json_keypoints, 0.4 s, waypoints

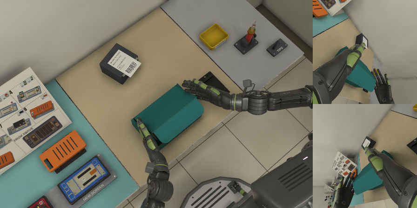R 442 -70 193, 24 97 -3, 90 -24 -36, 30, tips 55 104 74, 27 143 97, 4 154 102, -18 143 100, -40 123 85. L 439 53 196, 32 -95 -2, -88 -31 36, 30, tips 55 -104 74, 27 -144 96, 4 -153 102, -18 -143 99, -40 -122 86. Base. Camera 158 295 1360, 29 -21 -93, -63 -78 -2
{"right": {"points": [412.7, -186.3, 195.9, 419.4, -64.1, 201.8, 464.3, -75.8, 183.6], "thumb": [55.3, 103.7, 74.1], "index": [26.9, 143.4, 96.7], "middle": [3.9, 153.6, 101.8], "ring": [-18.0, 142.8, 99.9], "little": [-40.4, 122.7, 85.2]}, "left": {"points": [400.3, 166.5, 197.8, 417.2, 45.3, 204.9, 460.8, 60.5, 186.8], "thumb": [55.1, -103.9, 74.1], "index": [27.2, -143.7, 96.4], "middle": [3.9, -153.3, 102.1], "ring": [-18.3, -143.2, 99.3], "little": [-40.1, -122.5, 85.9]}, "base": [0.0, 0.0, 0.000]}

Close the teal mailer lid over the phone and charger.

{"right": {"points": [407.6, -186.9, 187.7, 393.9, -66.2, 171.9, 440.7, -73.3, 155.9], "thumb": [55.3, 103.6, 74.2], "middle": [4.0, 153.6, 101.8], "ring": [-24.3, 142.4, 99.2], "little": [-38.4, 119.9, 88.2]}, "left": {"points": [399.7, 171.4, 190.3, 390.7, 49.9, 177.3, 436.6, 58.3, 161.1], "index": [27.1, -143.6, 96.5], "middle": [4.2, -152.9, 101.8], "ring": [-22.0, -141.4, 100.5], "little": [-38.0, -119.6, 88.6]}, "base": [0.1, 0.0, 0.000]}
